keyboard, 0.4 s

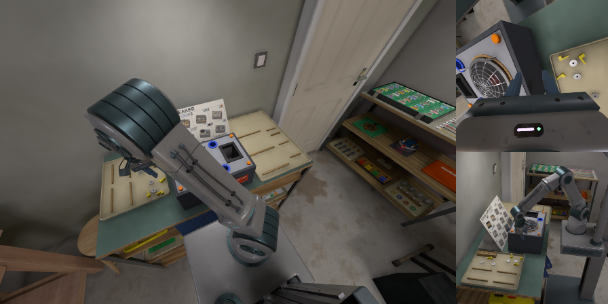R -292 562 350, 36 93 -1, -92 35 -16, 43. Base. Camera 1600, 0 77 64, 100 0 0

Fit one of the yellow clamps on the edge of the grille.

> a33 f27 s5 k5 e14 j7
